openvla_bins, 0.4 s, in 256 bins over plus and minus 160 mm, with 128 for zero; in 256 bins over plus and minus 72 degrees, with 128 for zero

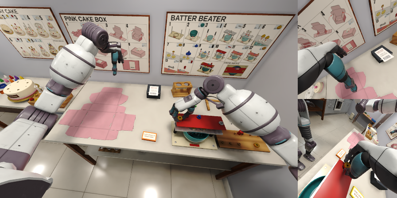R 180 105 659, 2 69 73, -100 4 -1, 20, tips 21 38 152, 33 78 154, 9 77 153. L -199 -211 746, 0 68 73, -12 72 -68, 119, tips 21 13 152, 30 -130 154, 6 -130 154. Base. Camera 748, 0 -68 -73

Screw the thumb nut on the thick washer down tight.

128 128 128 128 178 182 9 128 131 128 128 126 127 128 127 128 128 128 128 128 128 128 255 128 128 128 128 128 128 128 128 128 128 128 128
